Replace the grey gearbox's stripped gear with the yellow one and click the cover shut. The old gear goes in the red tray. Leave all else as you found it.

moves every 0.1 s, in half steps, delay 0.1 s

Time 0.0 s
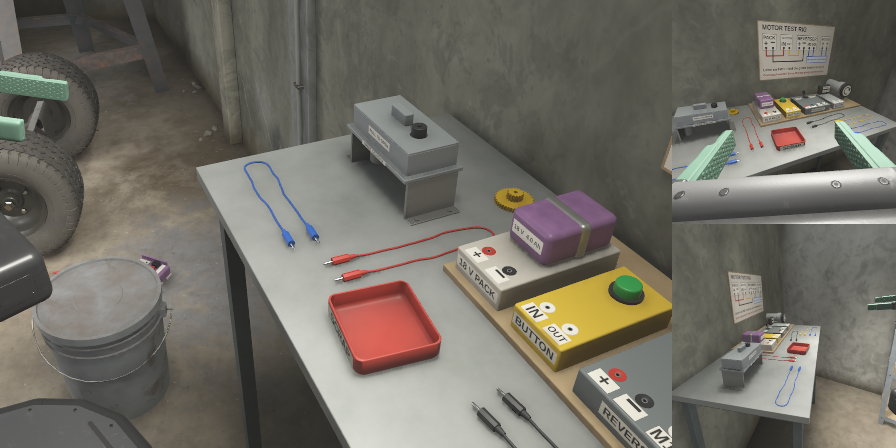C536 R427575402599514499501488401110e350492457

hold
R501500502 B500497500
B500489500
B500478500
B500467500
B501457500
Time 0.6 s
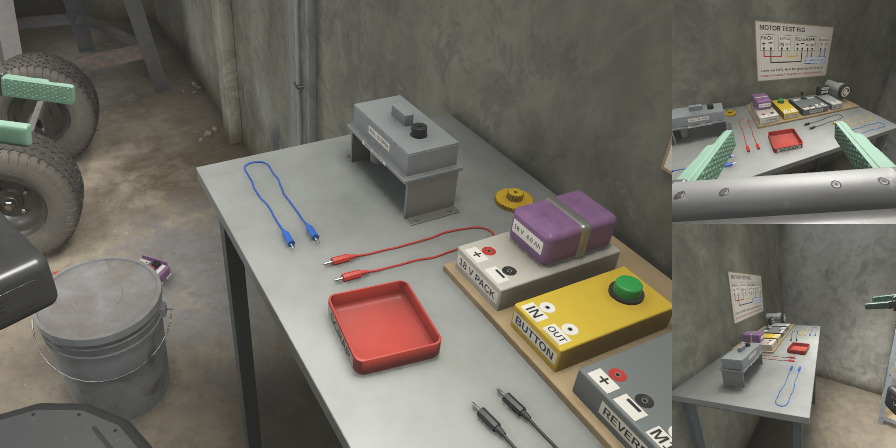C536 R432575398599514499501488401110e353492454

B501449500
B501442500
B501438501
B501435501
B501434500
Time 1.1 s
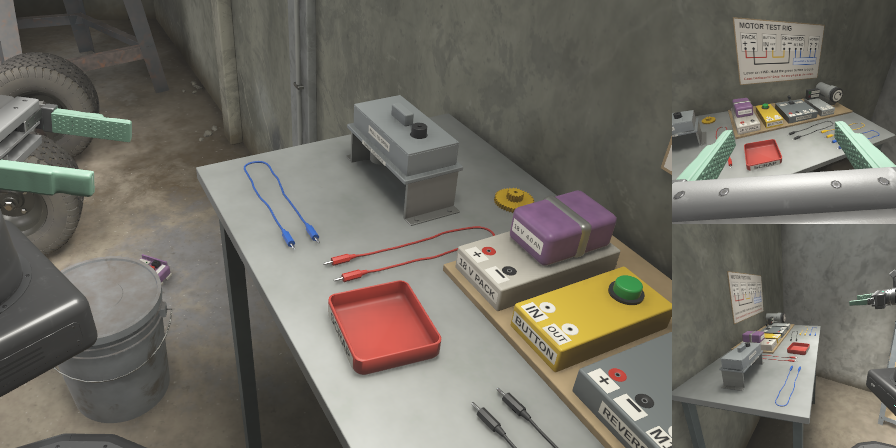C536 R453575377599514499501488401110e373492434

B500434500
B500436500
B501441500
B501448500
B501456500
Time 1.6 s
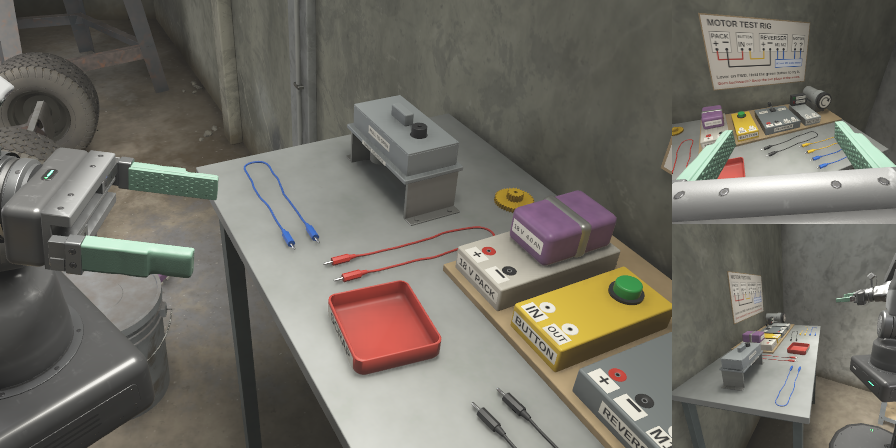C536 R476576354599514499501488401110e398492409

B500464500
B500474500
B500486500
hold
hold
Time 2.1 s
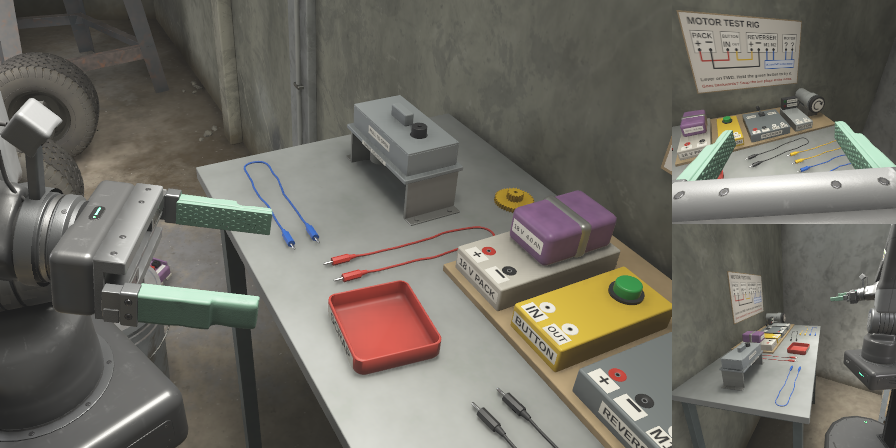C536 R488576342599514499501488401110e410492397

hold
hold
hold
hold
R505500515489490505460
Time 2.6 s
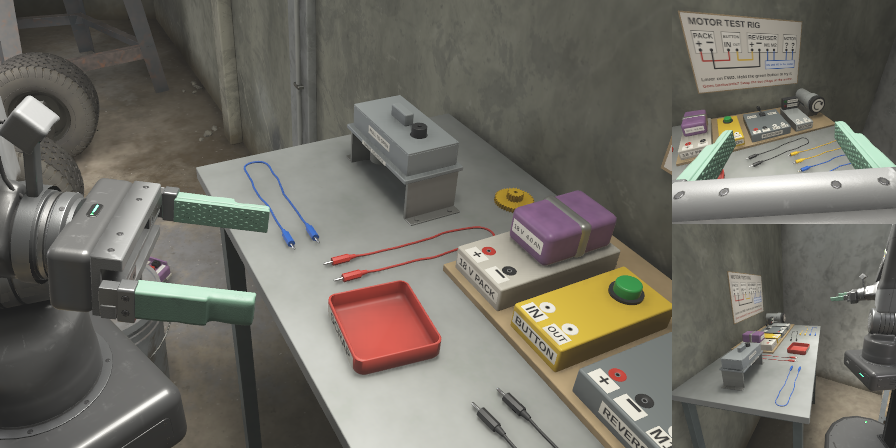C536 R488575342599514499501488401110e410492397

R510500531476476511460
R516502543463464515460
R517506552455454517462
R518508558451448514500
R516510559450446512500
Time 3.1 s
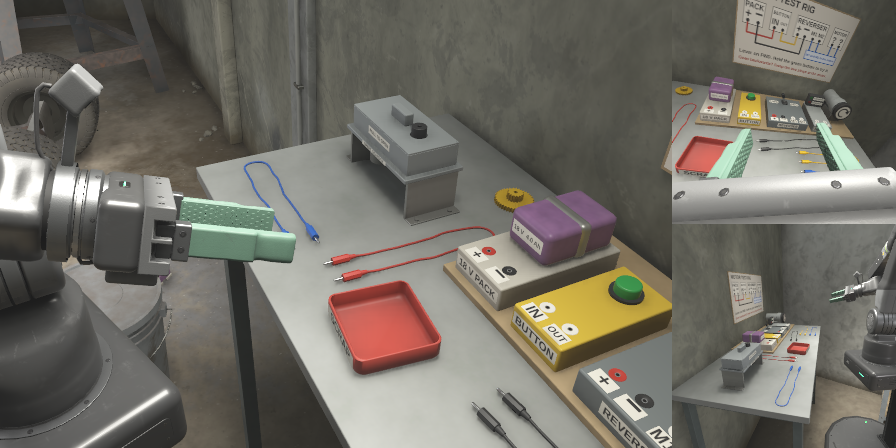C536 R491576353593528522533461414062e404493398

R516512559449444508500
R514512558450444506500
R513512556453444502500
R512512554453442500500
R512512554455442499500
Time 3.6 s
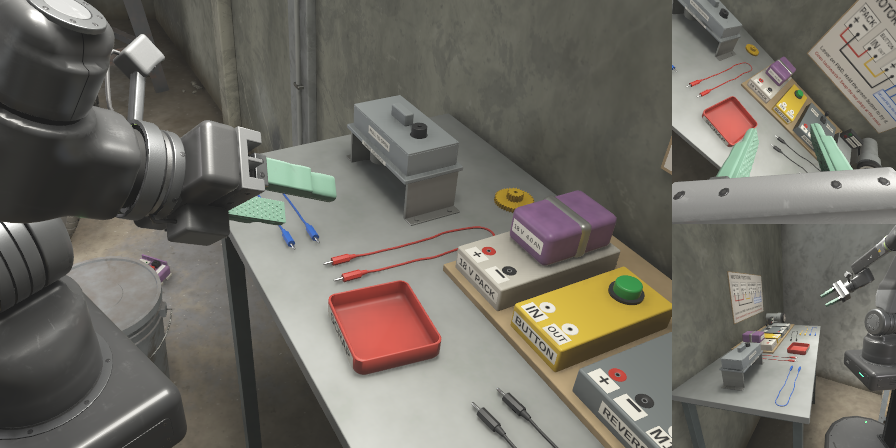C536 R495580368572550548568434467057e396493390

R512512554455442494500
R512512554456440492500
R512512554456440492500
R513512551457440489500
R511512552458440486500
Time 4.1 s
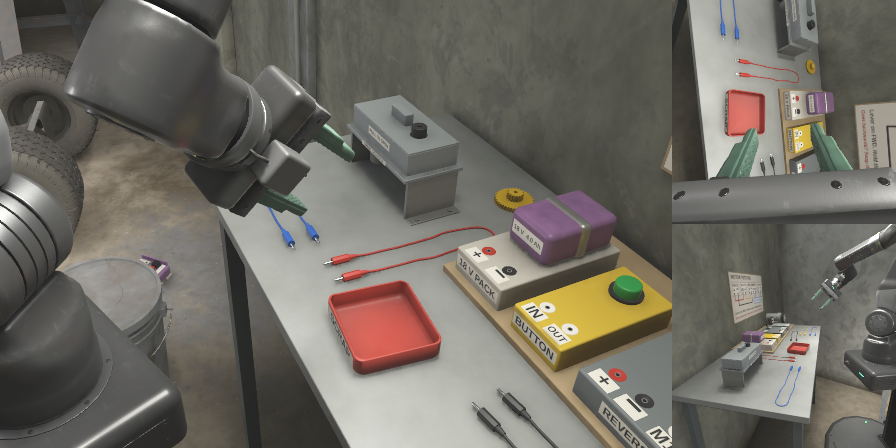C536 R498583382545570556563431536057e397491379

R511512552459440484500
R511510548464444484500
R507506530480466490500
R502500510494488496500
hold
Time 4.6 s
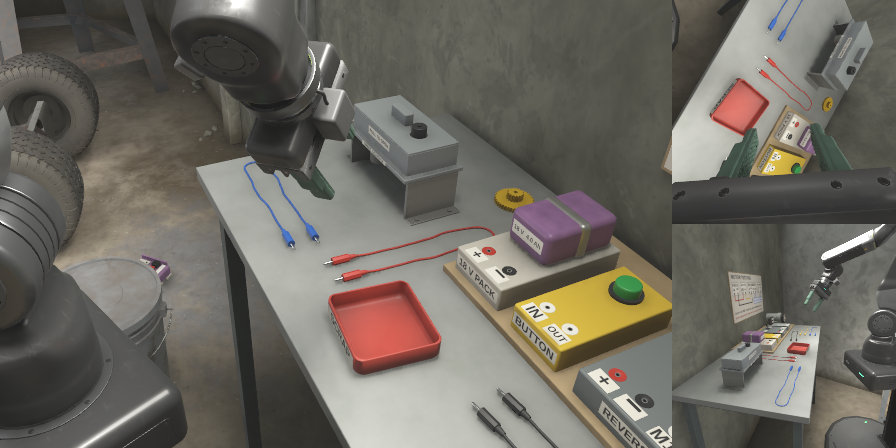C536 R501585393530581550529442576057e403490372

R500500500
R502502504497498499500
R506506522485476492500
R510510541470452483500
R513512551464440479500
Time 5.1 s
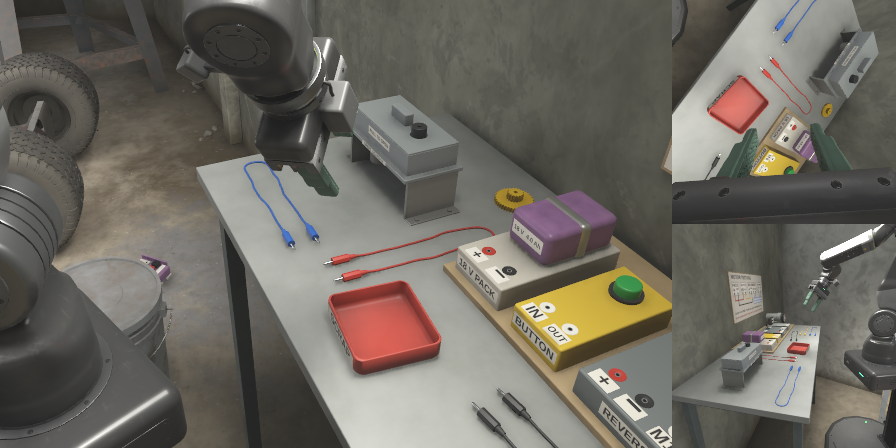C536 R502586396528583548517447583057e404490372

R514510553464438479500
R515510552466438478500
R515510552467438476500
R515510552467438476500
R515510552467438476500
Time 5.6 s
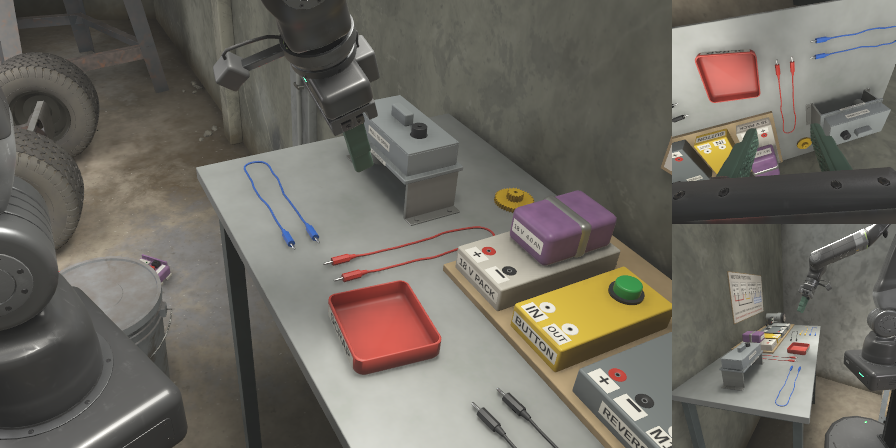C536 R506589410523592532456480588057e413489371

R516512554469438475500
R516510554469438477500
R516510554469438477500
R519510555469438475500
R517510556469438475500
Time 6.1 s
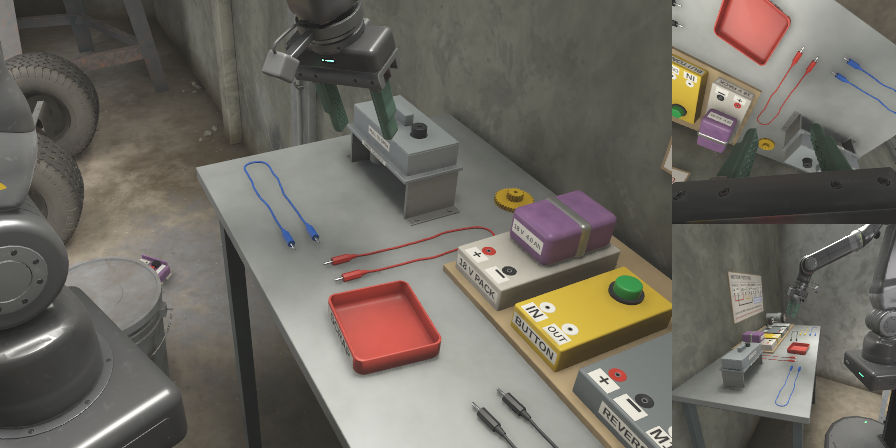C536 R511592425529594518414517548057e423489377

R518510558469438475500
R518510558469438475500
R518510558469438475500
R518510558469438477500
R517510560468438478500
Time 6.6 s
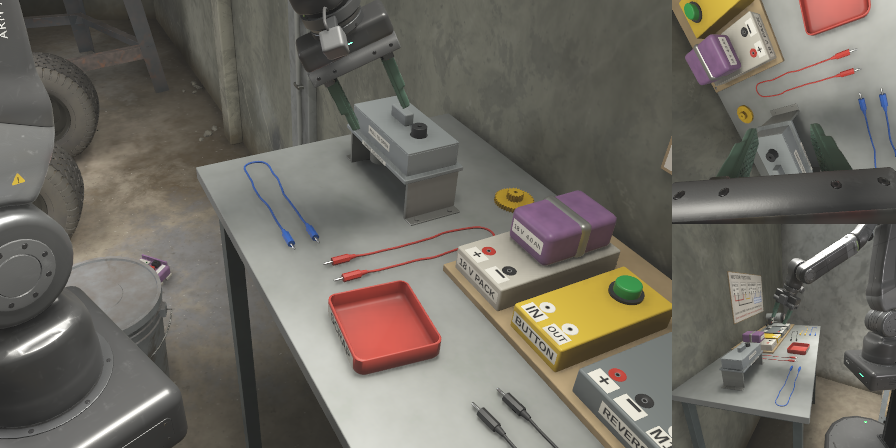C536 R516595441542590511411543484057e430491387

R518510562467438476500
R518510562469438475500
R518510562469438475500
R518512562467438476500
R516512563467438476500
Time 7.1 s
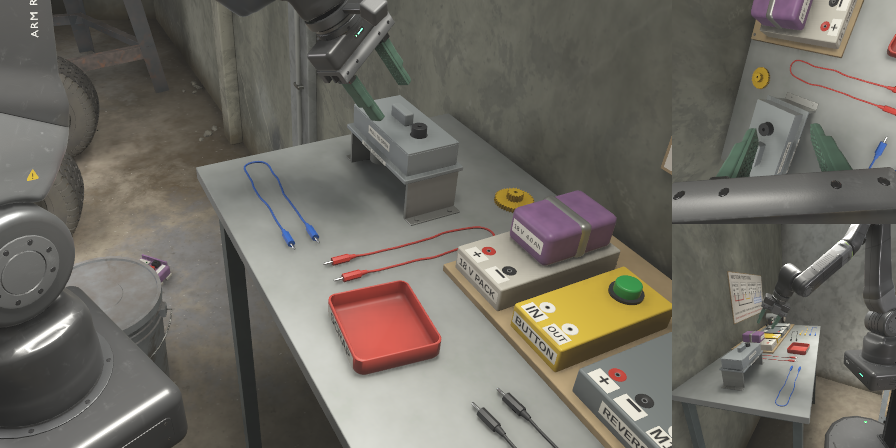C536 R521598458555582512449545426057e437494399

R517512565467438476500
R517512565467438476500
R517514565467438476500
R515516566469440475500
R514518564469442477500
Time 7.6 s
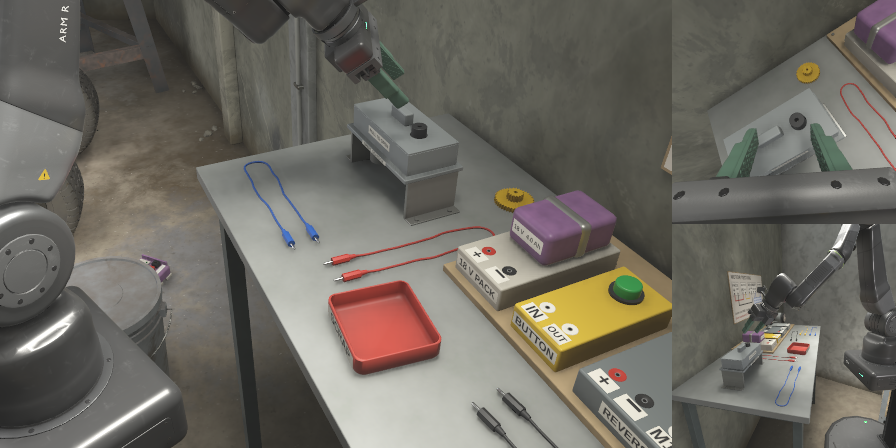C536 R526602476564574521510520403057e443499410

R510520550476454480500
R507518534483468486500
R503510516492484493500
R500500504498494496500
hold
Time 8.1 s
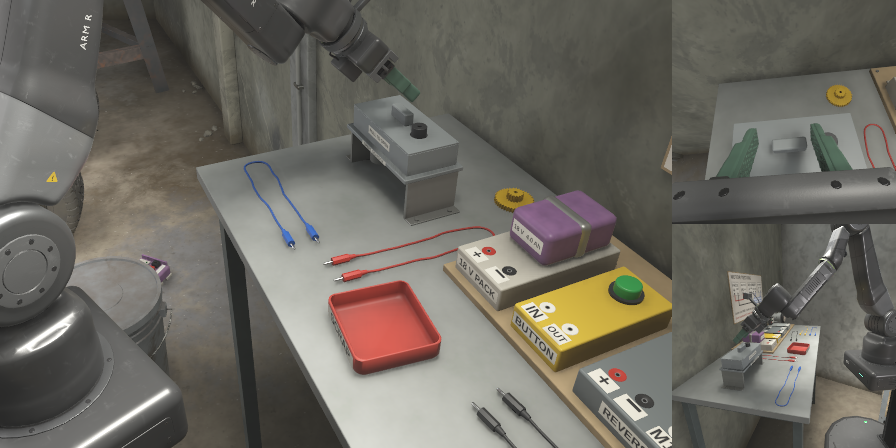C536 R528607487565570529541500409057e449504417

hold
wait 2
R500496496
hold
R498496496
hold
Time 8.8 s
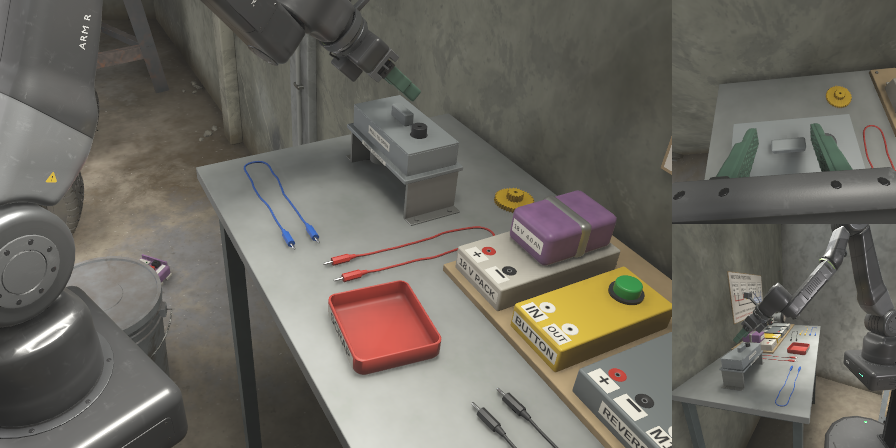C536 R528606487565570529541500409057e449504417

hold
R499514498
R501528497
R502534499500498500500
R500532500
R497528499
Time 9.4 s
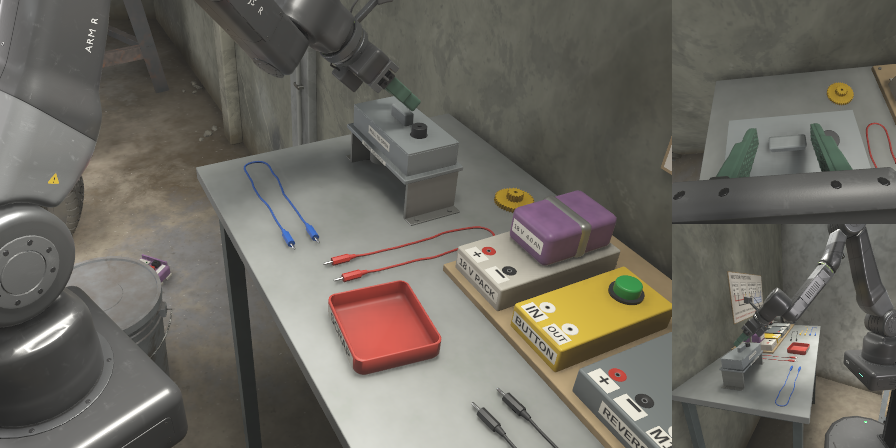C536 R528611487565570529542500409057e452506419

R498520496
R499510498
hold
hold
R499498498502500499460
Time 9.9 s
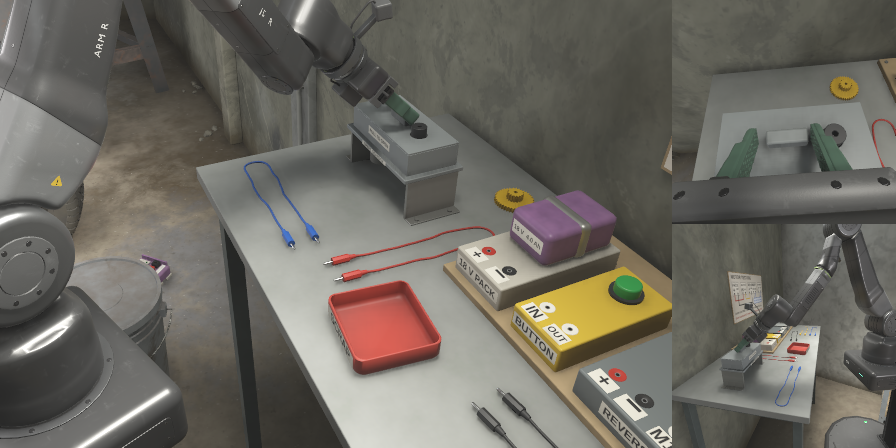C536 R528616487565570530542500409057e455508420

R499498498502500499460
R499498498500500500460
hold
hold
R497498503500498500460
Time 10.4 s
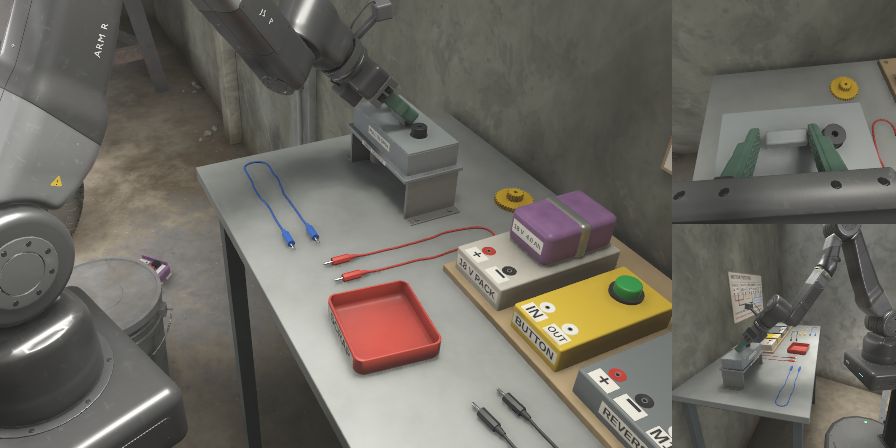C536 R529616486565570529541500409045e455508420

R496498502500498500490
R496498502500498500490
R497498503500498500490
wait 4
R495492504
R495484504
R497472503
R496466502
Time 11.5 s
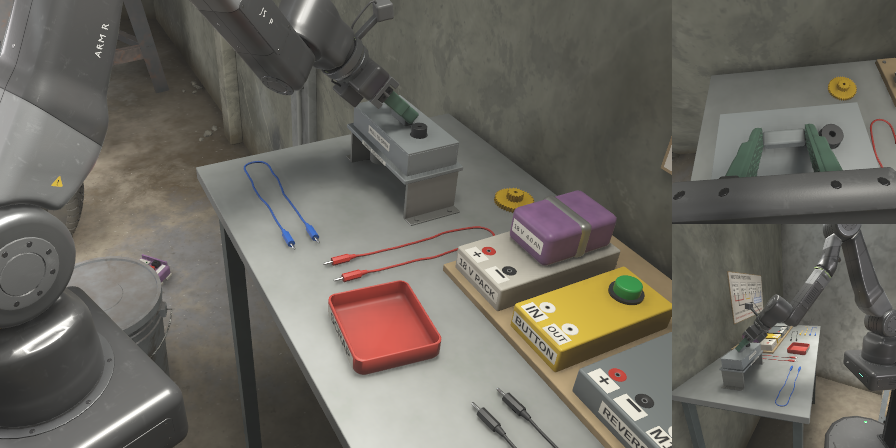C536 R529616486565570530542500409045e455507420

R498458501
R498448501
R497446497
R497454497
R499472498
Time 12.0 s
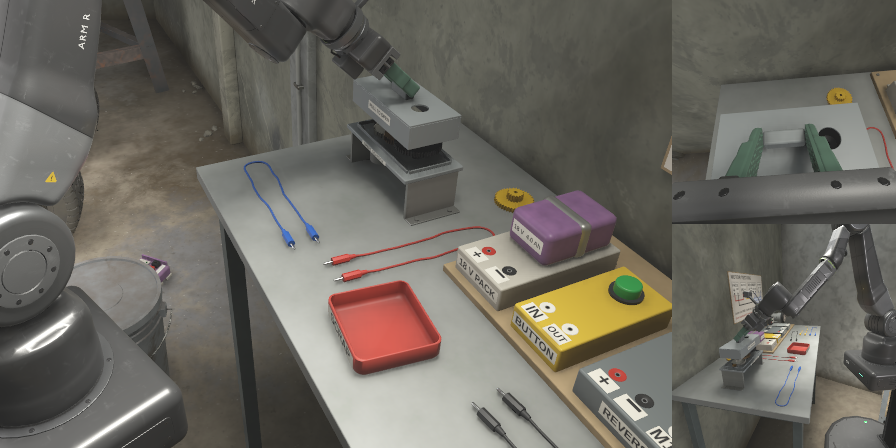C536 R528604487565570530542500409045e448503416

hold
R499496498
hold
hold
R484484490
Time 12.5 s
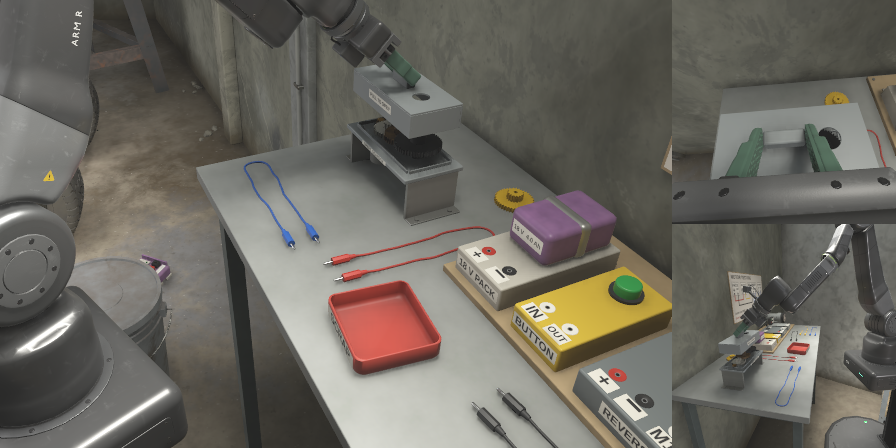C536 R528601487565570530542500409045e447502414

R468474478
R444482460
R426504446
R424534445
R433560451
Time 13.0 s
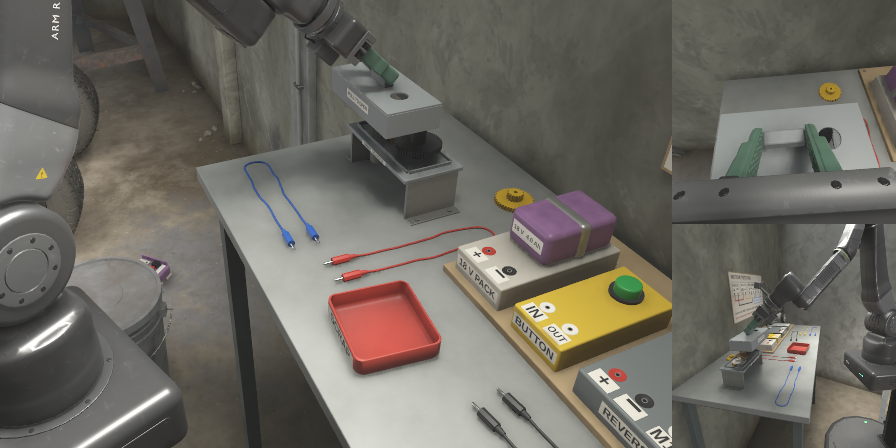C536 R517598479565569530542500409045e440497407

R450582464
R463596473501500502500
R476600482
R484596490
R491574495
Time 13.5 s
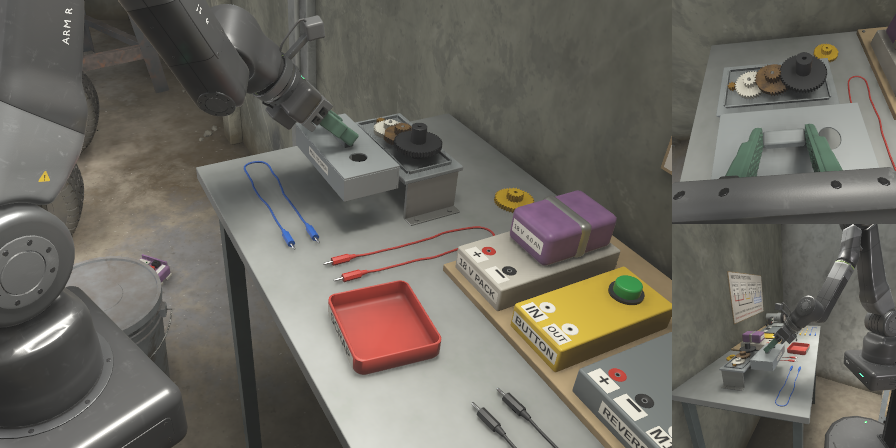C536 R505620470565569530542500409045e447501412

R497552497
R499534498
R499528498500500500512
R499516498
R499506498
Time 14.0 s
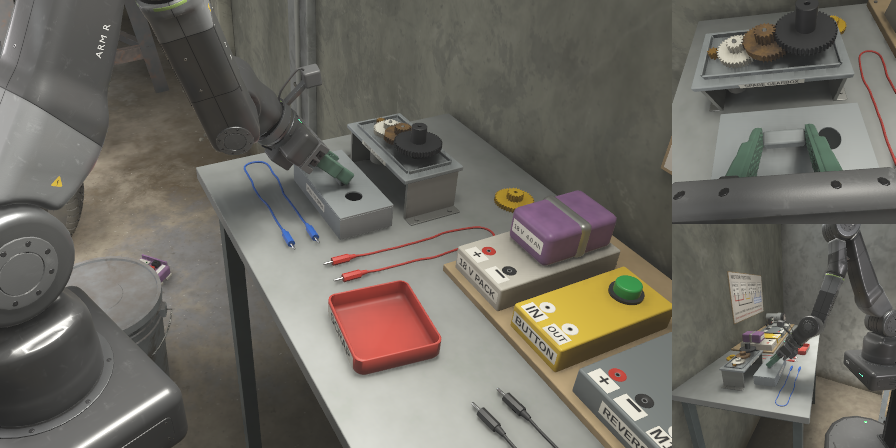C536 R504635470565570530542500409045e456509421

hold
hold
hold
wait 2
R499478498
R502456499500500500487
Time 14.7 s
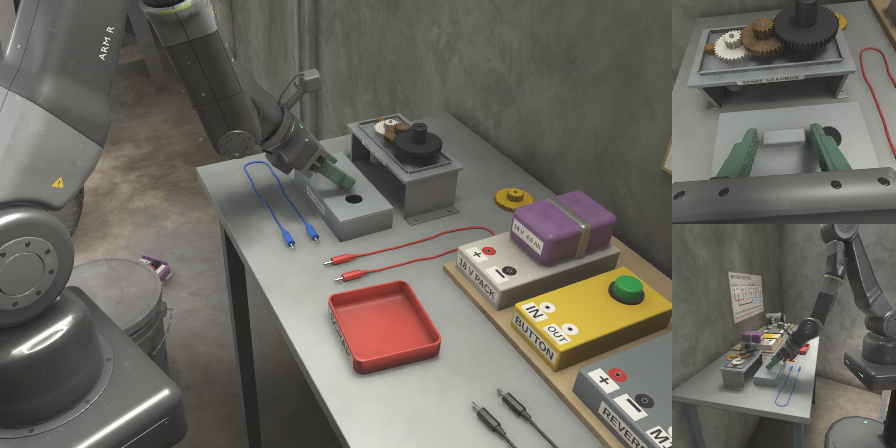C536 R504635469565570530542500409057e457509422

R513442500
R532438503
R558436506
R576436507
R585442507
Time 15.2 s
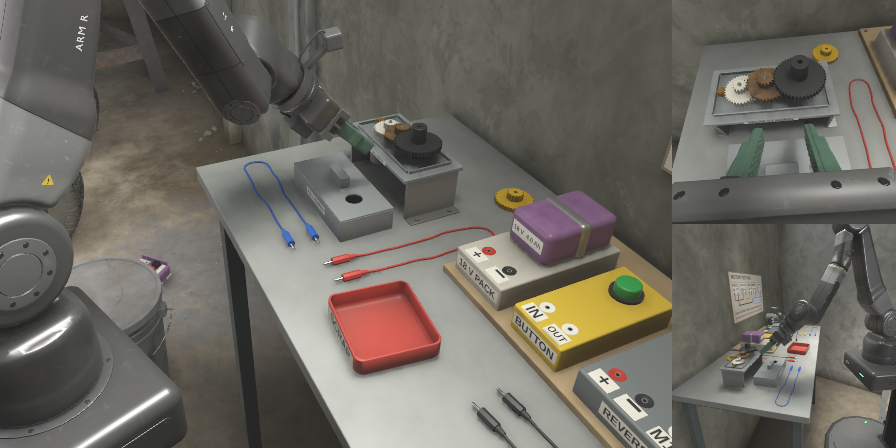C536 R513620471565570530542500409044e451502412

R583448508
R567466506
R546484505
R523494502
hold
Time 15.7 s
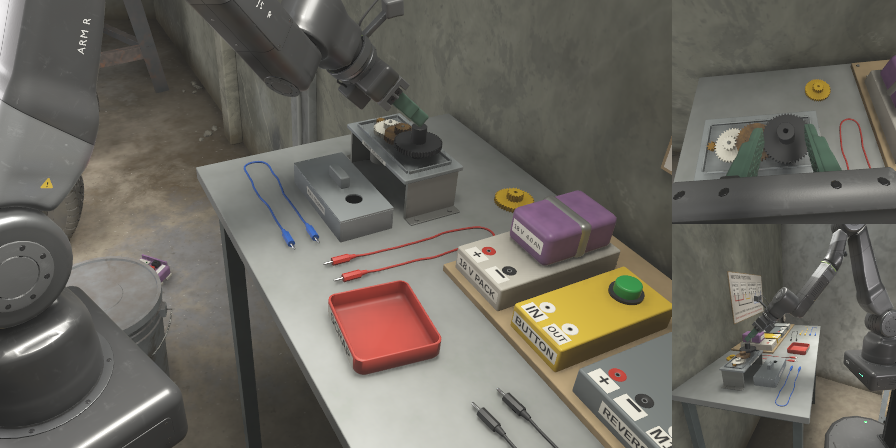C536 R531611473565570530542500409044e453502409

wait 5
R497498499
hold
hold
hold
R508512503
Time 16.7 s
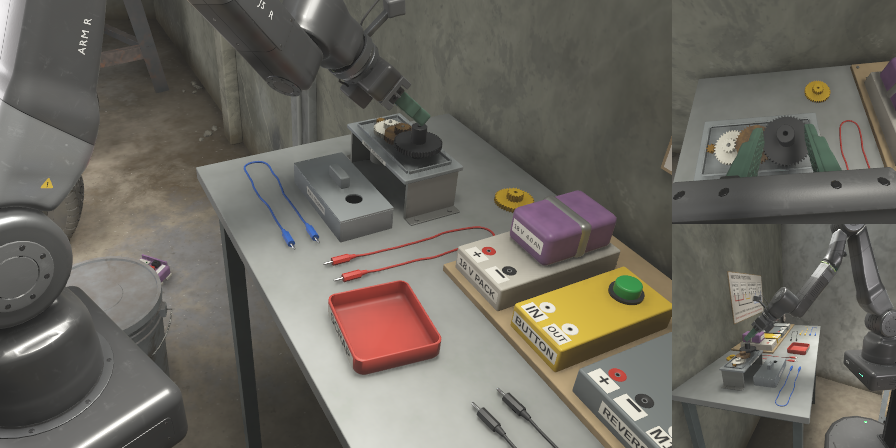C536 R531610473565570530542500409044e454502409

R517524508
R516532506
R510530502
R503528501
R500522500
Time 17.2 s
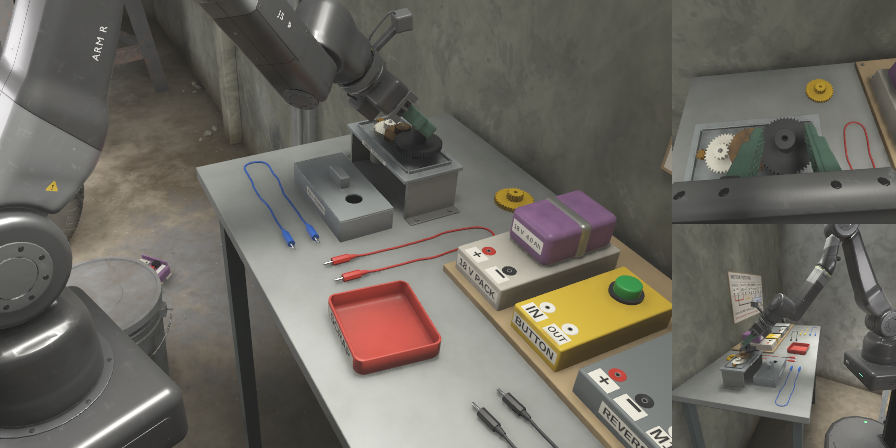C536 R534617474565570530542500409044e460506412

R499512498
R499502498
hold
R497498499500500500460
R497498499500500500460
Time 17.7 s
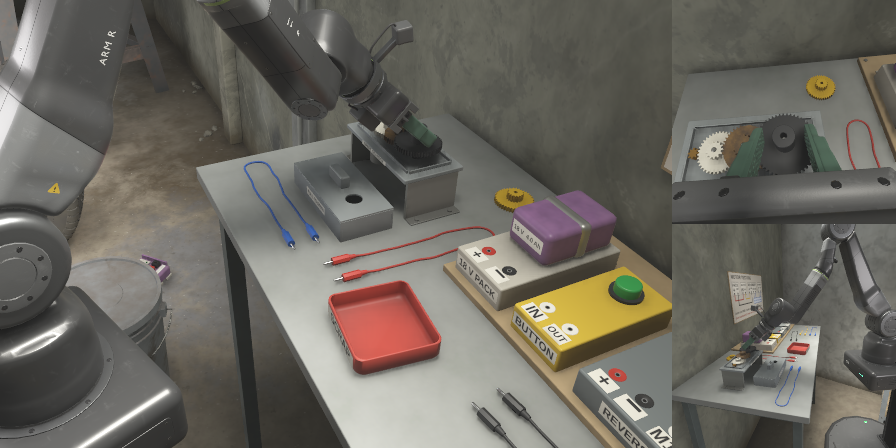C536 R535620474565570530542500409044e462507413

R499498498500500500460
R499498498500500500471
hold
hold
R500496500
R500484500
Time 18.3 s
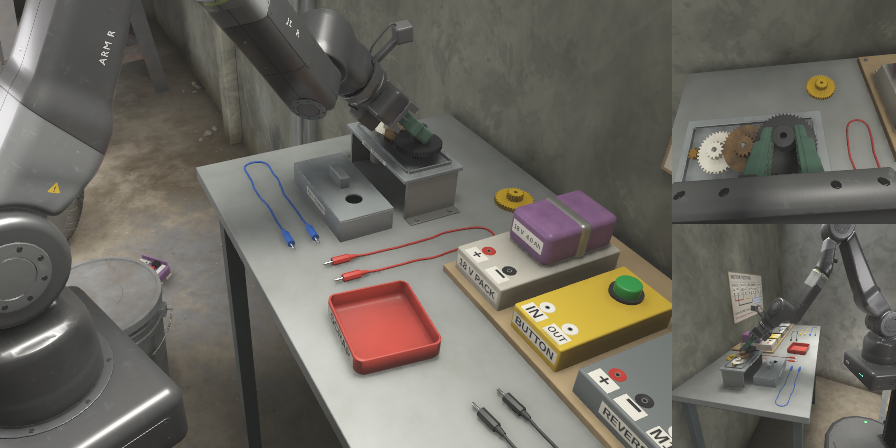C536 R535620474565570530542500409023e462507413

R499468498
R499462498
R499466498
R500480500
R497492499
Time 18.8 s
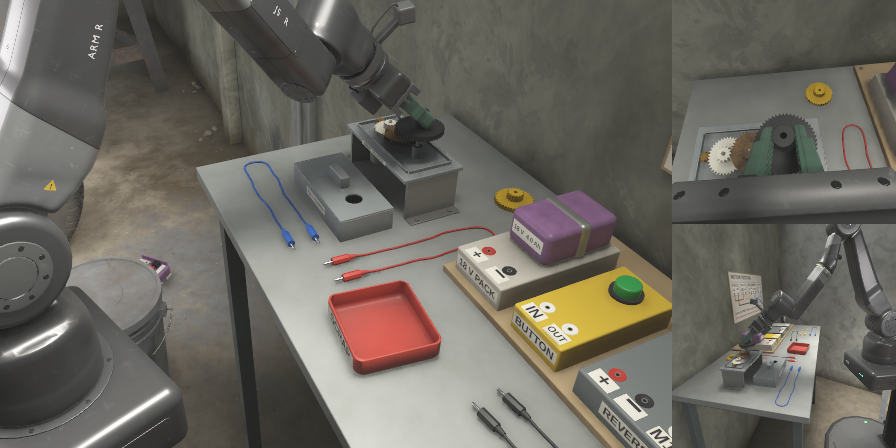C536 R535613474565570530542500409023e457504411

R497498499
hold
R496496500
R485486509
R469476519
R445474534
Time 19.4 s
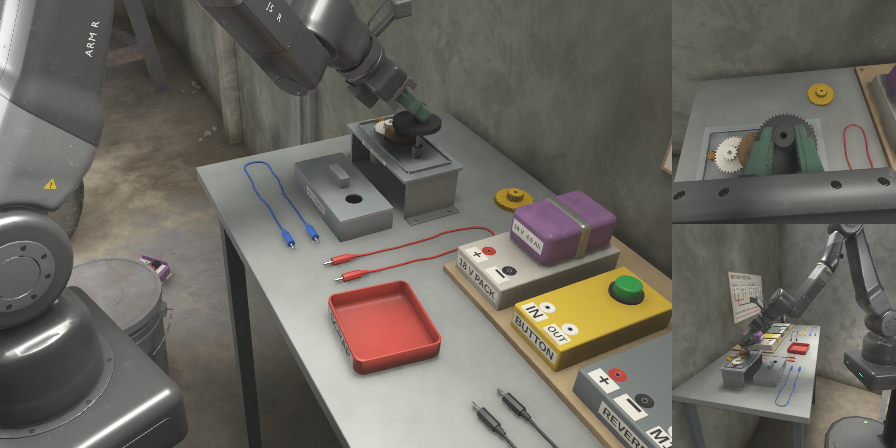C536 R533611476565570530542500409023e455504411

R427478547500498500500
R415486555
R415496555500498500500
R415510555500498500500
R419524553500498500500
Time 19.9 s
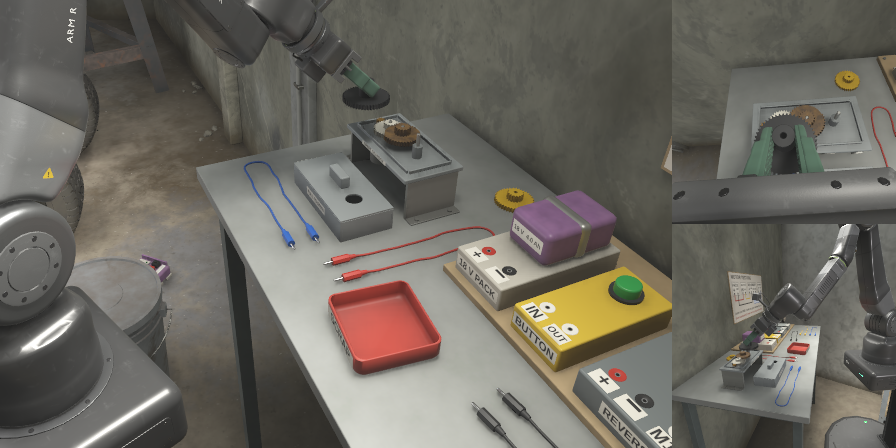C536 R512608489565570531543500410023e444502416

R426540550500498500500
R432556545
R446572536501498502500
R459584526
R474588516500498500500
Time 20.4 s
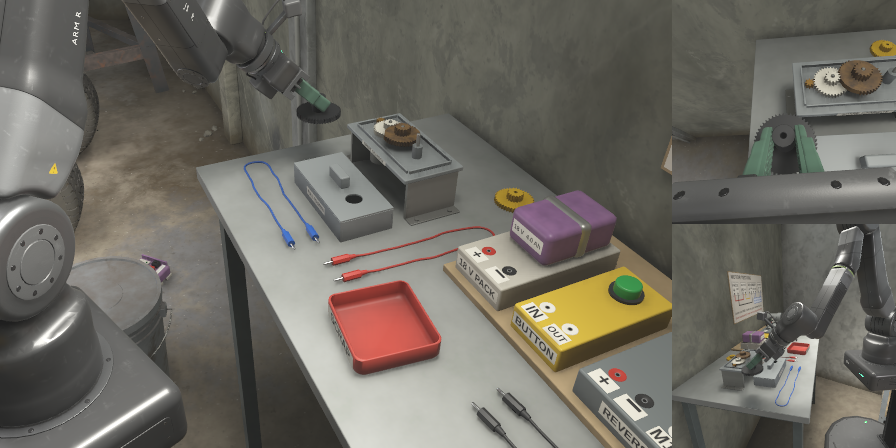C536 R495623502564570531544500410023e439508430

R484584508502498499500
R494564501
R499544498
R499532498
R499526498500500500512
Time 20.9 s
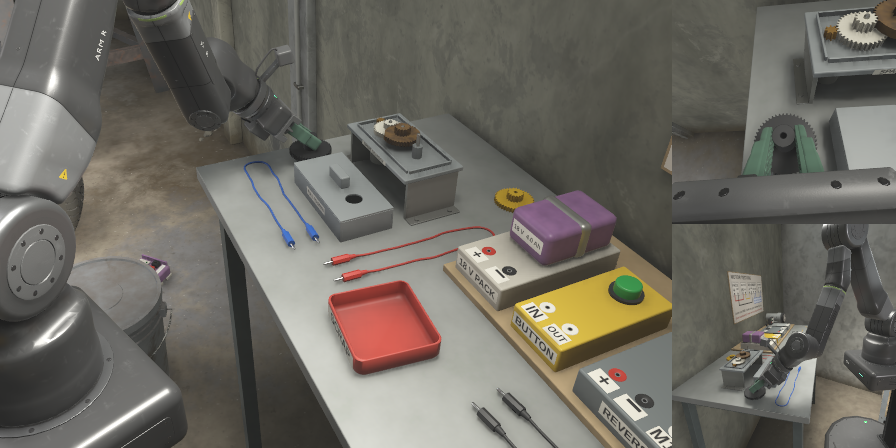C536 R492641504564570532545500411023e444519443

R499514498
R501504497
hold
R499500498
hold
R499498498
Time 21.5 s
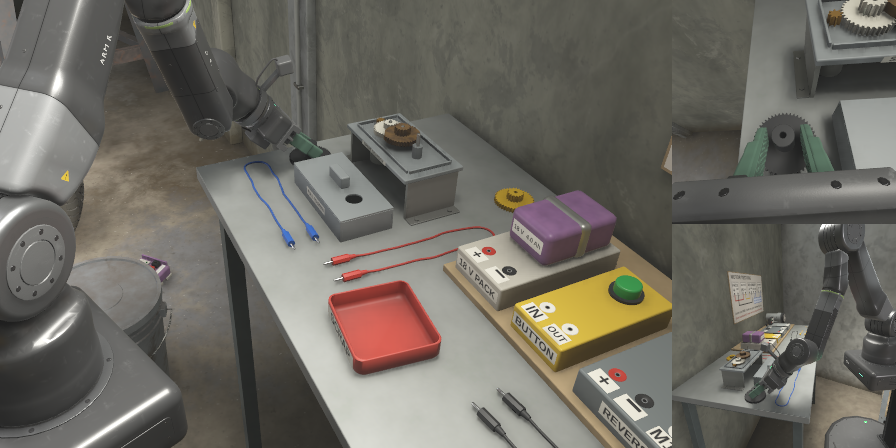C536 R492644504564570532545500411035e446522445

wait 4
R501498497
hold
hold
hold
R501476497
R502452495500500500505
R514436487
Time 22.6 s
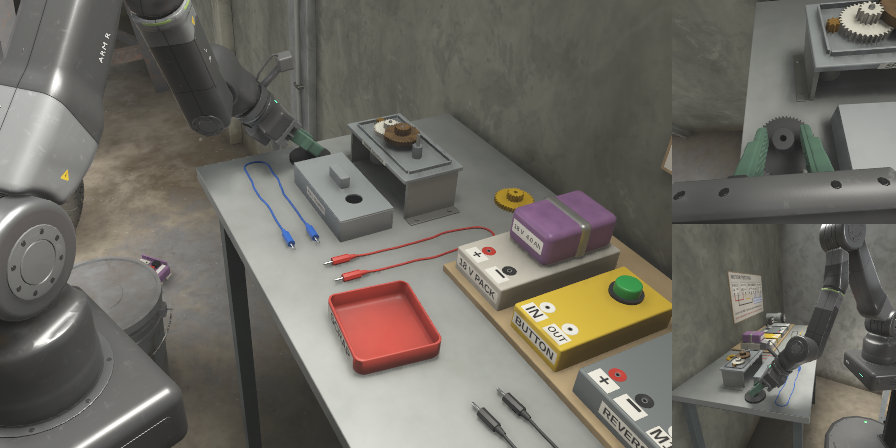C536 R492641504564570532545500411035e445521444

R532432479499500503500
R554432468499502503500
R569434459
R577440453499502503500
R580446450499504503500
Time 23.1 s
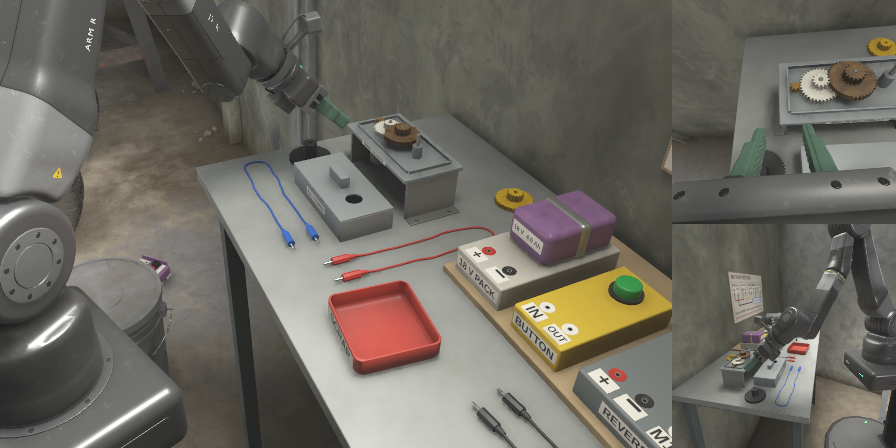C536 R505623496563571531544500410040e445510430

R583452451
R579458452498504501500
R563476460
R545492473
R524498485
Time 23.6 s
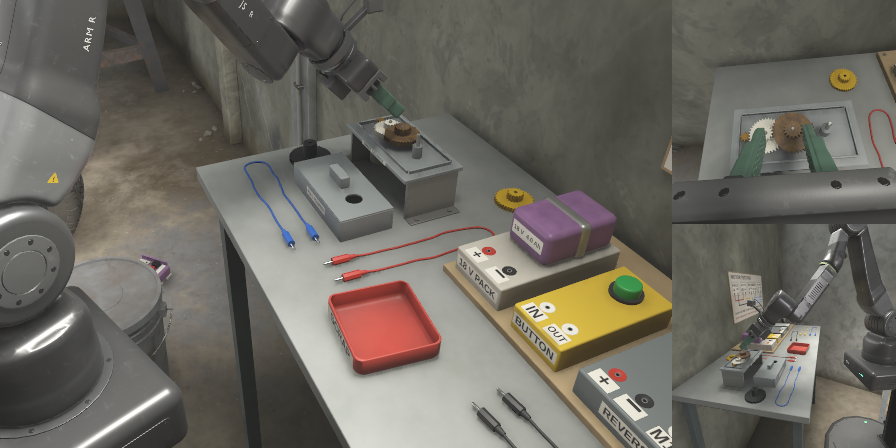C536 R524614485562573529542500409040e451505419

R506498495500500500500
hold
hold
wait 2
R497500499
hold
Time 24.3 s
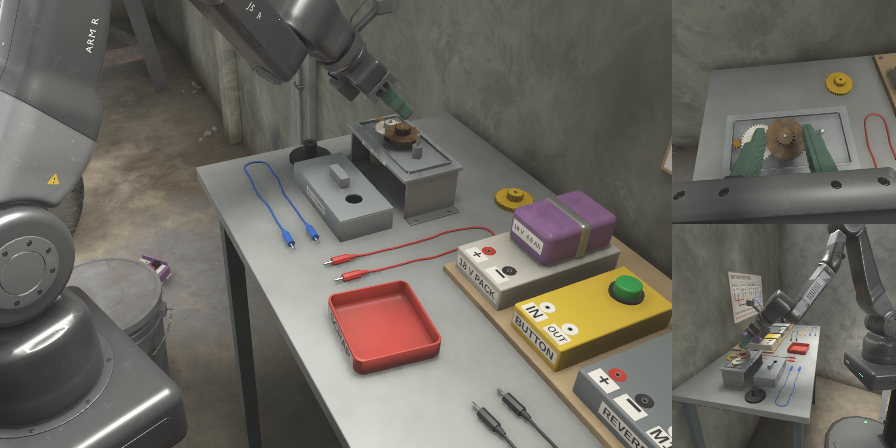C536 R527614484562573529542500409040e452505418

hold
hold
R507508501
R516520506
R516530506
R508530503
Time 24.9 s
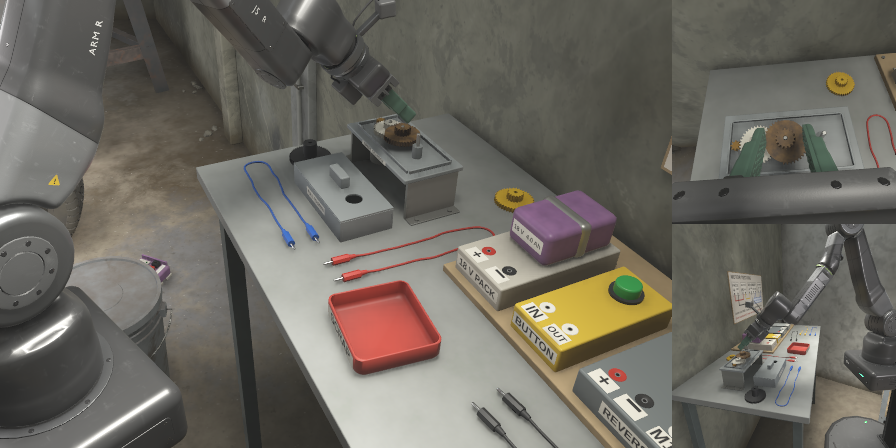C536 R528616485562573529542500409040e454507419

R503526501
R502520499
R499512498
hold
R499498498
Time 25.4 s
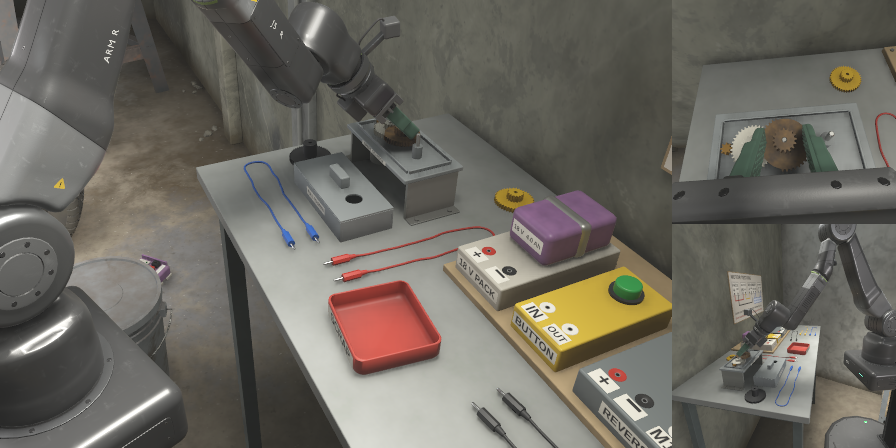C536 R530623485562573529542500409040e459510422

R499498498500500500460
hold
hold
hold
hold
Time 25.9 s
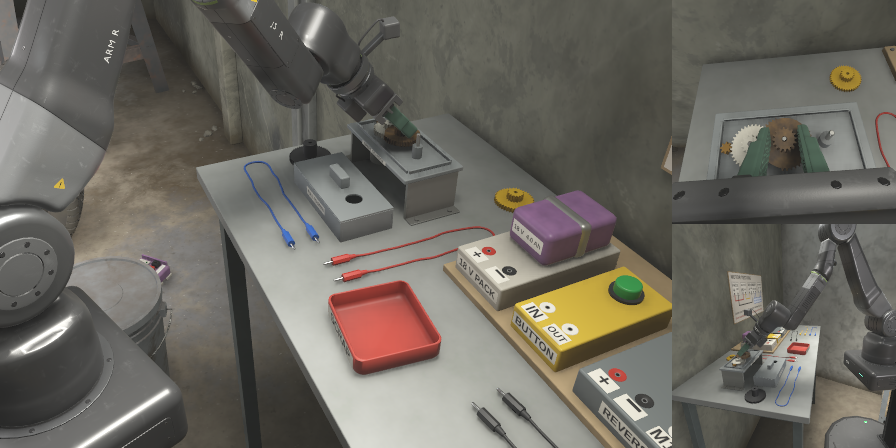C536 R530623485562573529542500409023e459510422

hold
R499494498
R499478498
R499462498
R499456498
R499458498
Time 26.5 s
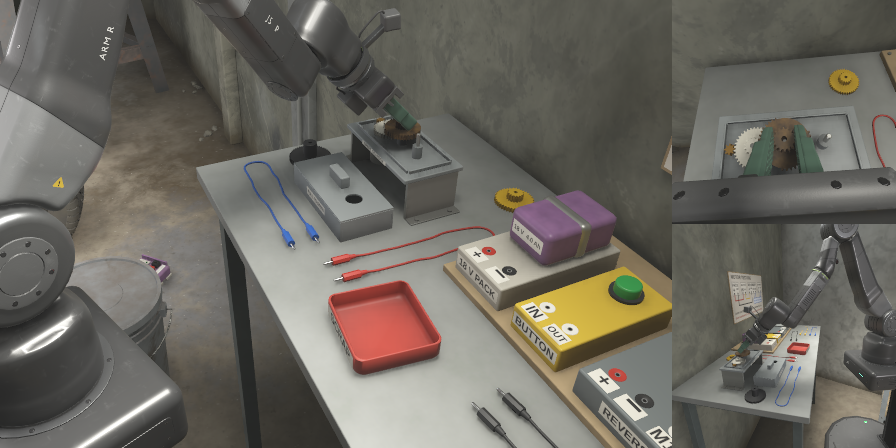C536 R530619485562573529542500409022e457508421

R497474499
hold
hold
hold
R498486481500504500500
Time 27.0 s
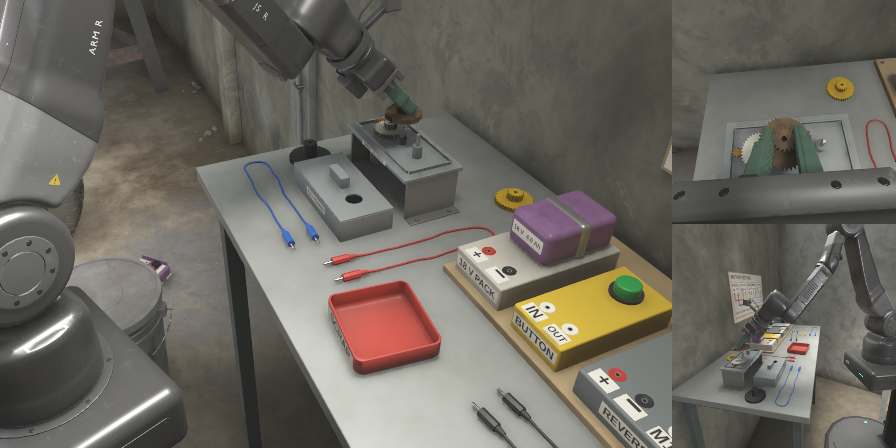C536 R530614485562573529542500409022e453506419

R494476459500510500500
R488480426500518500500
R486492403500524500500
R484504390500526500500
R484512389500526500500
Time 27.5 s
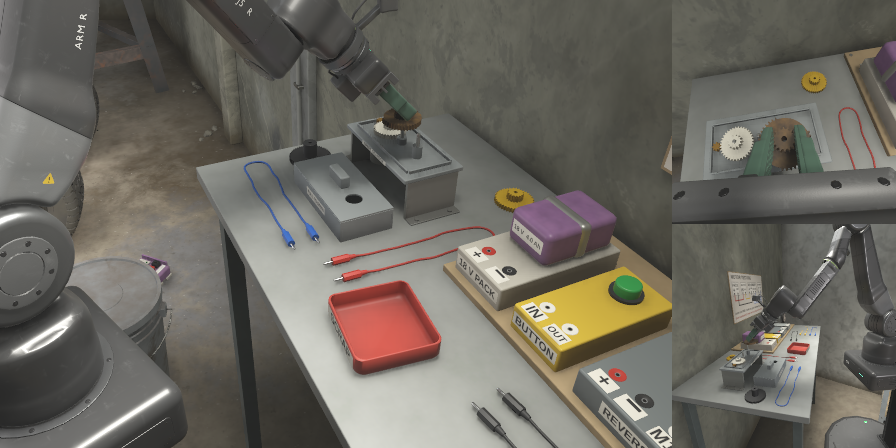C536 R528610471565573521531500405022e449501412

R483516391500528500500
R483518391500530500500
R483522391500530500500
R483526391498530501500
R483528391498530501500
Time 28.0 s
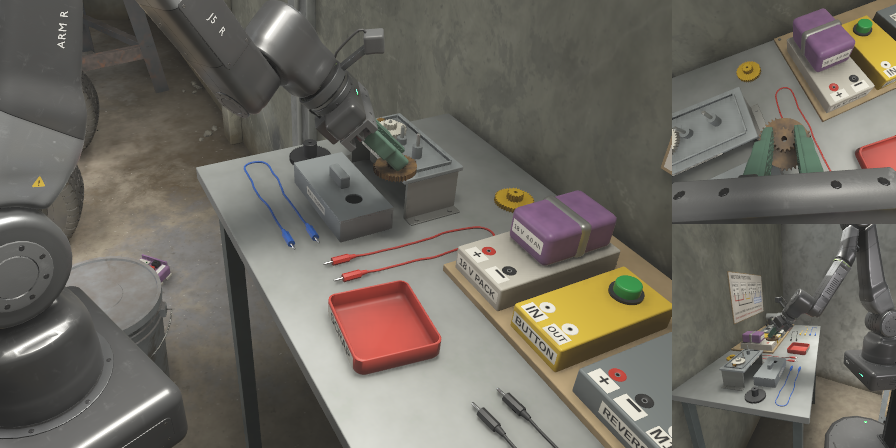C536 R523615441569573504505501400022e448498402

R481528392500532500500
R481532392500532500500
R482536394500532500500
R482542398500534500500
R483544406498532501500
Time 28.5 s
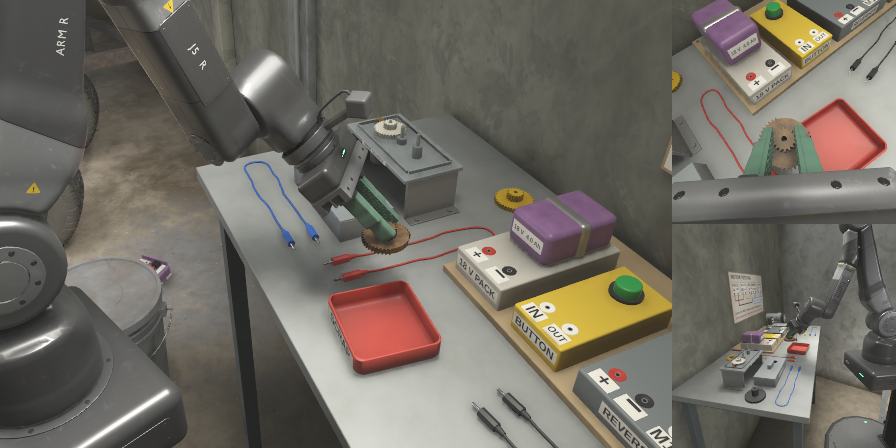C536 R519622415567573486479501402022e453498397

R486542432498524501500
R490536459500514500500
R495522480499506498500
hold
hold
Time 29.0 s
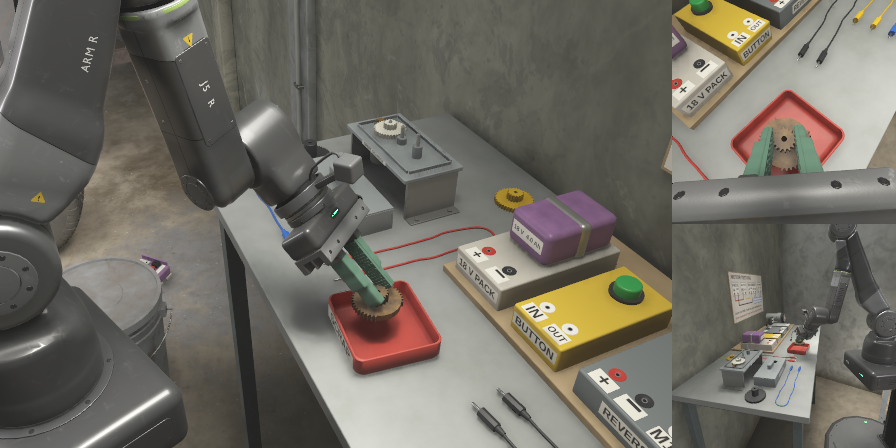C536 R516633396563573471458501409022e464503397

hold
hold
hold
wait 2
R505514497
R511530495
